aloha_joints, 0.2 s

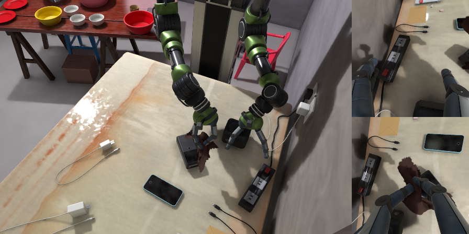R joints -37 16 76 41 -55 96, 535 187 934, 35 21 -91, 19 -97 -15, 0, tips 0 1 143, 12 12 151, -12 21 144. L joints 31 -16 102 44 -75 33, 467 341 892, 66 21 -72, 4 -97 -24, 126, tips 0 75 145, 12 -74 147, -12 -74 147. Torso joints 759. Base. Camera 1058 303 1752, -57 -26 -78, -43 90 1
[0.543, -0.275, 1.785, 0.775, -1.307, 0.584, 1.00, 0.000, 0.075, 0.145, 0.012, -0.074, 0.147, -0.012, -0.074, 0.147, -0.644, 0.283, 1.329, 0.714, -0.969, 1.682, 0.00, 0.000, 0.001, 0.143, 0.012, 0.012, 0.151, -0.012, 0.021, 0.144, 0.759, 0.000, 0.000, 0.000]

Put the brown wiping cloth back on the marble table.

[0.542, -0.275, 1.784, 0.773, -1.306, 0.585, 1.00, 0.000, 0.075, 0.145, 0.012, -0.074, 0.147, -0.012, -0.074, 0.147, -0.706, 0.177, 1.608, 0.550, -0.943, 1.727, 0.00, 0.000, 0.024, 0.126, 0.012, -0.023, 0.133, -0.012, 0.014, 0.142, 0.759, 0.000, 0.000, 0.000]
